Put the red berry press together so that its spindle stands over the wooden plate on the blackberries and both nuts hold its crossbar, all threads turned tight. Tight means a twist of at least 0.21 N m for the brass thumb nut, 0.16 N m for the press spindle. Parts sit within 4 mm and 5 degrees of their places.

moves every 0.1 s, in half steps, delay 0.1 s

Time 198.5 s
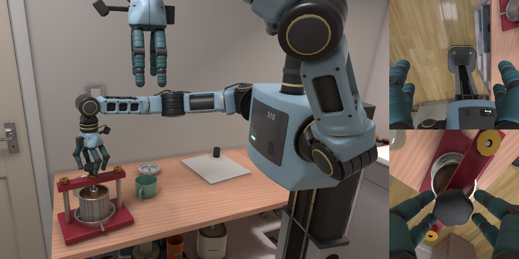C519 R413614472500600500592500462051t518467631i519534631m481534631r481467631e482564507 L476519384501600500476500597112t519566631i519434631m481434631r481566631e544494365

hold
hold
hold
R502498501500504500500t500506500i500494500m500494500r500506500
R502498501500510500500t500503500i500496500m500496500r500504500
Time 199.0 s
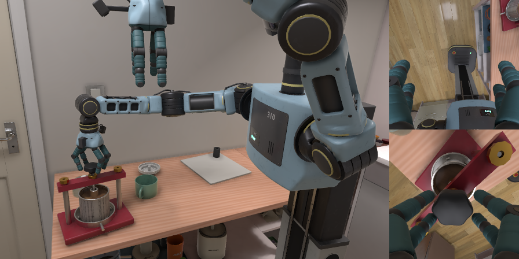C519 R413614472500600500597500475051t518467631i519534631m481534631r481467631e482564507 L476520384501600500476500597112t519566631i519434631m481434631r481566631e544494365

R504498501500522500500t500511498i500484497m500484497r500516497
R504500499499540502500t500505500i500495500m500495500r500505500
R504500499499576502500t500501500i500496500m500496500r500500501
R504500499500610500500t500506499i500493499m500493499r500509499
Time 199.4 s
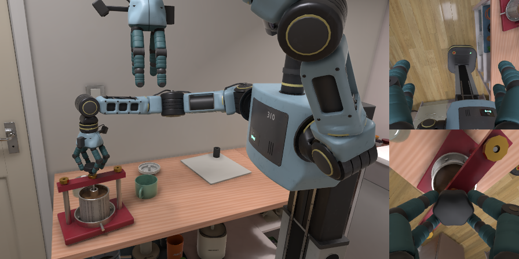C519 R413614472499600500592501461037t518473631i519526630m481525630r481473630e482564507 L476520384501600500476500597112t519566631i519434631m481434631r481566631e544494365

R504500499498636499500t500515496i500478493m500478493r500524493
R504500499498646499500t500524491i500467485m500467485r500536484e500502494
R504500499500648500500t500524491i500467484m500467484r500536483
R506500500500648500500t500522492i500468485m500468485r500534484
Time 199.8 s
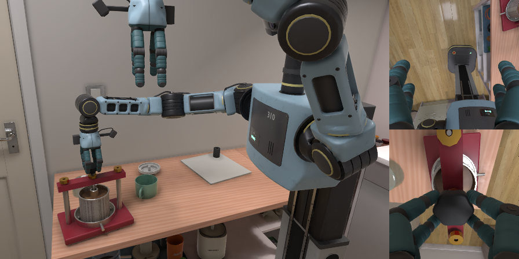C519 R413614472499600500540500408032t519475630i519523630m481523630r481475631e482565507 L476520384501600500476500597112t519566631i519434631m481434631r481566631e544494365

R506500500500648500500t500520493i500469486m500469486r500533485
R506500500498648499500i500470486m500470486r500532485
R506500500498648499500i500470487m500470487r500532486
R506500500498648499500t500519493r500531486
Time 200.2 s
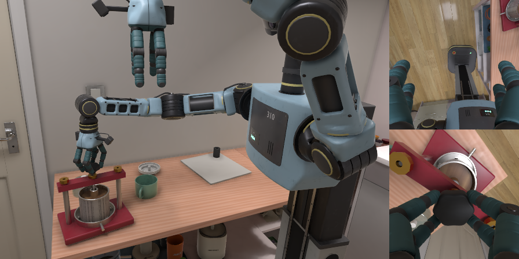C519 R413614472499600500457500410032t519476630i519523630m481523630r481476631e482566507 L476520384501600500476500597112t519566631i519434631m481434631r481566631e544494365

R507500498500648500500i500471487m500471487e500504492
R507500498500650500500t499518494
R507500498500650500500
R507500498498648499500
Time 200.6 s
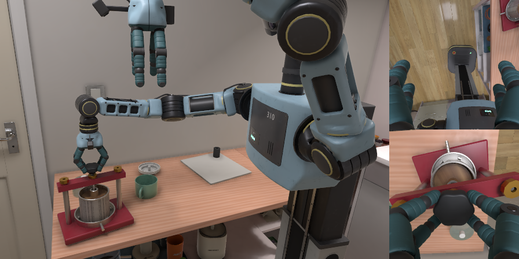C519 R413615472499600500403499474032t519476630i519523630m481523630r481476630e482567506 L476520385501600500476500597112t519566631i519434631m481434631r481566631e544494365

R507500498498648499500
R507500498498648499500i500469486m500470486
R507500498500648500500
R507500498500648500500e500504492
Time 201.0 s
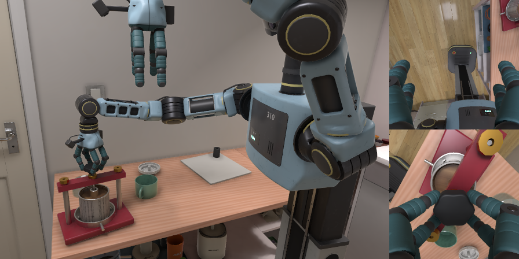C519 R413615472499600500417500556032t519476630i519524630m481524630r481476630e483569505 L476520385501600500476500597112t519566631i519434631m481434631r481566631e544494365

R507500498500648500500
R507500498498648499500
R507500498498648501500
R507500498498648501500
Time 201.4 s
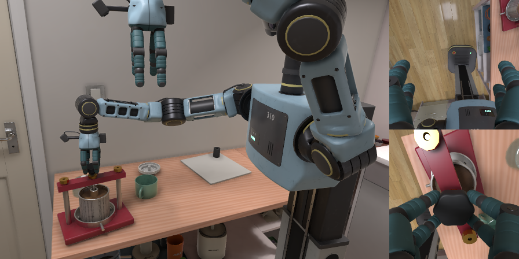C519 R413615472500600500489500599032t519476630i519523630m481523630r481476630e483570504 L476520385501600500476500597112t519566631i519434631m481434631r481566631e544494366

R505500497500650500500
R505500497500642500500t500519493m500470486
R505500497500602500500
hold
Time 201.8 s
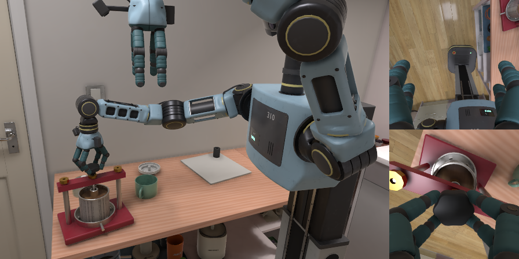C519 R413615472500600500567500575032t519476630i519523630m481523630r481476630e483573503 L476519385501600500476500597112t519566631i519434631m481434631r481566631e544494366

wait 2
Ri501469486r501532486
hold
Rt500510498i500484495m500484495r500517495
R505500497500496500500t500499500i500499500m500499500r500499500
R505500497500490500500t500498500i500502500m500502500r500498500
